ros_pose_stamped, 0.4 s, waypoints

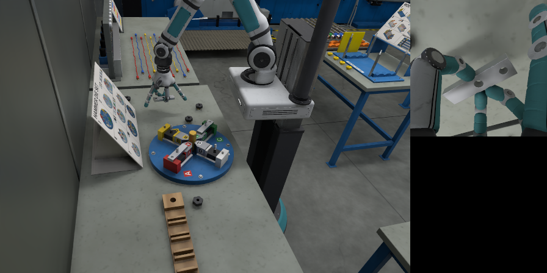R 461 -126 81, 0 -1 -100, 26 -97 1, 23, tips 0 -21 133, 94 -30 144, 8 17 132, -8 17 132, -99 -32 141. Base. Camera 520 1104 835, -18 -76 -62, -98 16 8
pose: {position: {x: 0.4612, y: -0.1263, z: 0.0809}, orientation: {x: 0.991, y: 0.131, z: 0.002, w: 0.003}}
gripper: {position: 0.0230}
thumb: {thumb_x: 0.0000, thumb_y: -0.0208, thumb_z: 0.1326}
index: {index_x: 0.0936, index_y: -0.0302, index_z: 0.1435}
middle: {middle_x: 0.0084, middle_y: 0.0170, middle_z: 0.1317}
ring: {ring_x: -0.0082, ring_y: 0.0169, ring_z: 0.1320}
little: {little_x: -0.0985, little_y: -0.0321, little_z: 0.1410}
base: {forward: 0.0000, left: 0.0000, turn_left: 0.000}

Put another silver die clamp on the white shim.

pose: {position: {x: 0.4135, y: -0.0246, z: 0.1100}, orientation: {x: 0.912, y: 0.409, z: 0.001, w: -0.001}}
gripper: {position: 0.0082}
thumb: {thumb_x: 0.0000, thumb_y: -0.0036, thumb_z: 0.1192}
index: {index_x: 0.0914, index_y: -0.0291, index_z: 0.1445}
middle: {middle_x: 0.0074, middle_y: 0.0010, middle_z: 0.1217}
ring: {ring_x: -0.0082, ring_y: -0.0002, ring_z: 0.1220}
little: {little_x: -0.0999, little_y: -0.0322, little_z: 0.1397}
